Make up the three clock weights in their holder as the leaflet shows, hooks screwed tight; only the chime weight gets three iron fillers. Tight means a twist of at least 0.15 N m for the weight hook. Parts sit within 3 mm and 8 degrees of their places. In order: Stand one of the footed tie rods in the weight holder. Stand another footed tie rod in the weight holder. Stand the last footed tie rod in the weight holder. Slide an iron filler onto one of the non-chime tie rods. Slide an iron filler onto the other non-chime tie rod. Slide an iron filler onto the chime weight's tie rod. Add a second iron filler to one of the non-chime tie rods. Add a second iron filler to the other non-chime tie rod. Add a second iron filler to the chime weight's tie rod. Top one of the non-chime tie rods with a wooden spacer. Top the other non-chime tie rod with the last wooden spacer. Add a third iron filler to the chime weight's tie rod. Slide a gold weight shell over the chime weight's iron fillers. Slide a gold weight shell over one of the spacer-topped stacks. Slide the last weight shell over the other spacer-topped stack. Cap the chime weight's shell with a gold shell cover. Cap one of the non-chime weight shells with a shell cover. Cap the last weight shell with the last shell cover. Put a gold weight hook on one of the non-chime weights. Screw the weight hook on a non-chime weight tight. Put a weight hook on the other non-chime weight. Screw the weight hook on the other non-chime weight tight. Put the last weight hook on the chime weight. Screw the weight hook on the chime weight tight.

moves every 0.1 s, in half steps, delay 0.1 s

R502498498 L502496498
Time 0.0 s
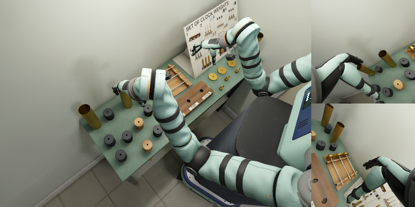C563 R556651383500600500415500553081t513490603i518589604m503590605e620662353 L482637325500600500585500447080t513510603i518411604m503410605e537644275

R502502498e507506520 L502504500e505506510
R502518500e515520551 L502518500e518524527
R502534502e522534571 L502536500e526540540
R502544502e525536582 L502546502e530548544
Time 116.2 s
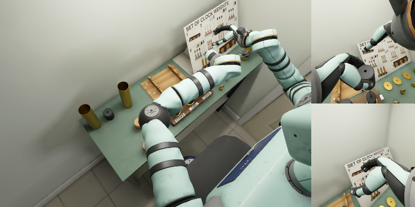C563 R567637399426565519526500597058t512504604i520575606m505575605e649655347 L567651377545582535562500421038t511487604i520436605m504436606e502618297

L500562498e508494502
L500566496e510510501
L498568496e512530497
L498568496e514538495
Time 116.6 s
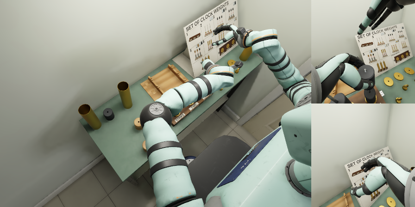C563 R567637399426565520526500597058t512504604i520575606m505575605e649655347 L567665377545582535562500421038t511487604i520436605m504436606e504619298

L498564496e514536493
L498544496e514526497
L500520496e508514498
L500504496e506506498
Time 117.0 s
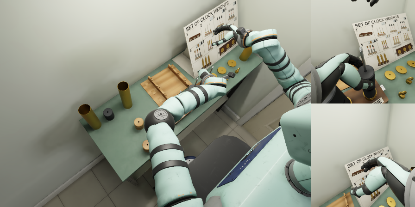C563 R567637399426565520526500597058t512504604i520575606m505575605e649655347 L567679377545582535562500421038t511487604i520436605m504436606e506627296

Le502500500
hold
L498494496
L500496496t504475494i499513498m501512497
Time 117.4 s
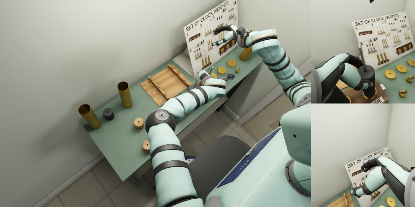C563 R567637399426565520526500597058t512504604i520575606m505575605e649655348 L567681377545582535562500421038t511487604i520436605m504436606e507627296

Lt501491499i500504499m500504499
Lt500501500i500499500m500499500
Lt500501500i500499500
Lt500501500i500499500m500499500
Lt500502500i500498500m500498500
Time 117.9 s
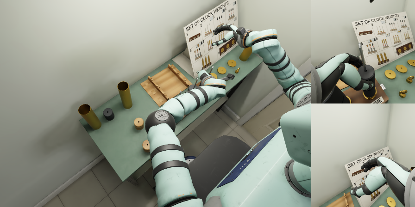C563 R567637399426565520526500597058t512504604i520575606m505575605e649655348 L567681377545582535562500421043t511489604i520434605m504433606e507627296

Lt500506500i499495500m500495500
Lt501509500i500489500m500489500
L498492494t501507500i500492500m501493500
L497462480t501503500i500497500
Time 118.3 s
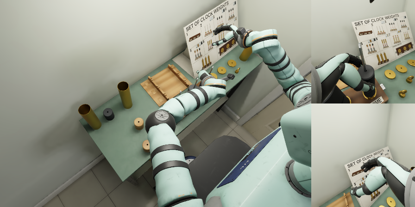C563 R567637399426565520526500597058t512504604i520575606m505575605e649655348 L567680377545582535562500421057t512495605i520426606m505426606e507627296

L496430462500498500500t501500500m501501499e466464502
L493414450500496502500e462444504
L491410441498494502500e464444502
L488412435494490504500e468446500
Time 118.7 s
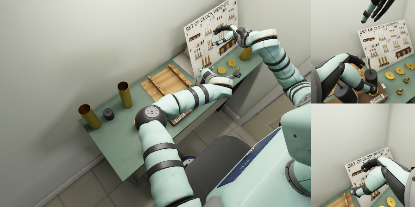C563 R567637399426565520526500597058t512504604i520575606m505575605e649655347 L566663367544582537564500423058t513496605i520425606m506426605e498617296

L480418431492488506500e472444498
L462434428492486506500
L442452431492484506500
L419474439492486506500
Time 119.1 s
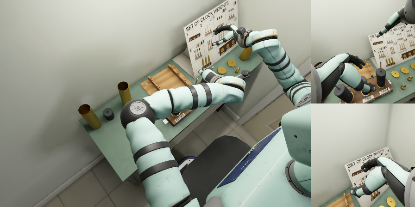C563 R567637399426564519526500597058t512504604i520575606m505575605e649655347 L559650354538585536571499430058t513496605i520425606m506426605e491609295

L405490450494490504500
L400502458496494504500
L398510464496496504500
L396516468498496502500
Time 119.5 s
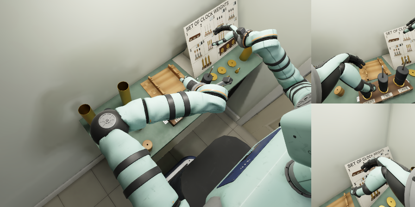C563 R567637399426565519526500597058t512504604i520575606m505575605e649655347 L538649344533587536575498434058t513496605i520425606m506426605e475605286

L396520470
L398524470500500500500
L400528470500502500500
L400532470502504500500
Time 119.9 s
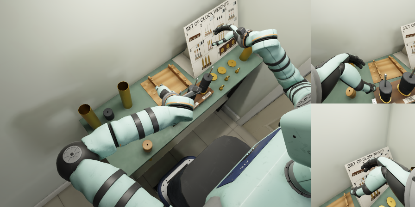C563 R567637399426564519526500597058t512504604i520575606m505575605e649655347 L512655337533587536576498435058t513496605i520425606m506426605e455611262

L402534470502504498500
L406540467502506496500e466512398
L410546465506508496500e476508400
L416556463506510496500e485516407
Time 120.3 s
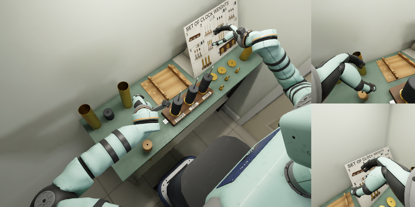C563 R567637399426565519526500597058t512504604i520575606m505575605e649655347 L494663331536586536573498431058t513496605i520425606m506426605e449614245

L428568464506512496500e494524424
L449582473506512496500
L471592484506510496500
L492590498504506496500
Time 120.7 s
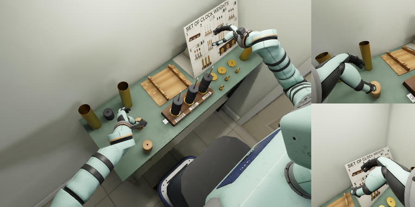C563 R567637398426565520526500597058t512504604i520575606m505575605e649655347 L479683325543583536565500424058t513496605i520425606m506426605e447623227

L508576504
L510542505502500500500
hold
hold
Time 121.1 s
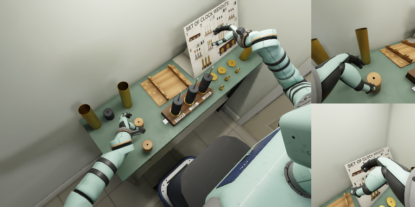C563 R567637399426565520526500597058t512504604i520575606m505575605e649655347 L480694326544582537564500424058t513496605i520425606m506426605e450631227

L502496498
hold
hold
L508516502
L514534507e511526517
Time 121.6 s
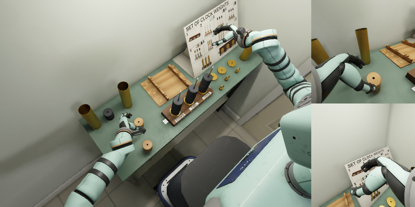C563 R567637399426565520526500597058t512504604i520575606m505575605e649655347 L480694326544582537565500424058t513496605i520425606m506426605e451633228

L516538509
L516536509t500497500i500502500m500503500
L512532507t500492500i500507500m500508500
L508524502t500488500i500511500m500512500
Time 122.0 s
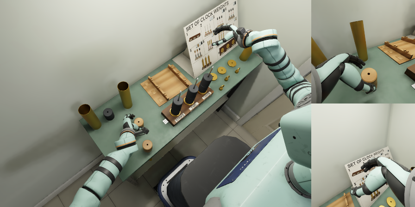C563 R567637399426565520526500597058t512504604i520575606m505575605e649655347 L484703328544582537565500424055t513495605i520426606m506427605e454640231

L504510500t500489500i500511500m500510500
Lt500496500i500505500m500505500
Lm500502500
Lt501486498i499506499m499506498
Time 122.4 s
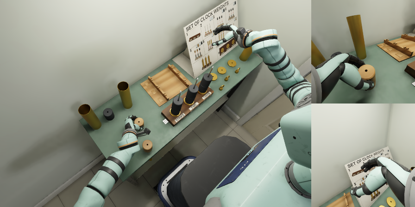C563 R567637399426565520526500597058t512504604i520575606m505575605e649655347 L484706328544582537565500424041t513489605i520435606m506435606e455641231

Lt501475495i499511498m499511497
Lt502472493i499513497m499513496
Lt502472492i499515497m500515496
Lt502472492
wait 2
L514470507506494502500
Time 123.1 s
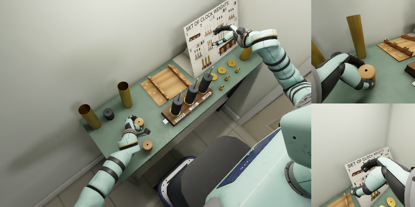C563 R567637399426565520526500597058t512504604i520575606m505575605e649655347 L484706328544582537565500424038t513487605i520436605m506436605e455641231

L529442514512486507500
L545424521516480509500e518530507
L555414527517476511500e525536523
L560410531516480509500e528536542
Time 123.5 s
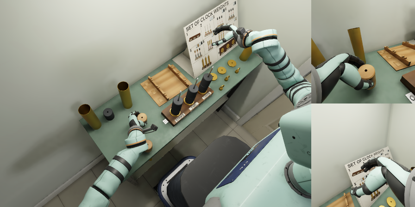C563 R567637399426565520526500597058t512504604i520575606m505575605e649655347 L490696332536581547571508430038t513487605i520436605m506436605e457645231

L560412533512488507500e529526554
L558412533e520508563
L556408531498504498500e512486569
L551406527492514494500e500462568
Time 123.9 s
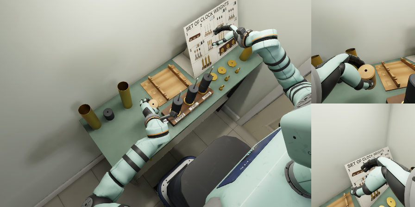C563 R567637399426565520526500597058t512504604i520575606m505575605e649655347 L504674341528578556577517439038t513487605i520436605m506436605e463649246

L547402523488520491500e490442566
L545402519484524491500e490432566
L549404517484524491500e496428564
L551420513488518493500
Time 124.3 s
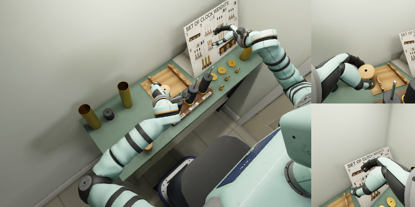C563 R567637399426565520526500597058t512504604i520575606m505575605e649655347 L514655345538581545569507428038t513487605i520436605m506436605e461639257

L547440511492510496500
L530464504496506498500
hold
hold
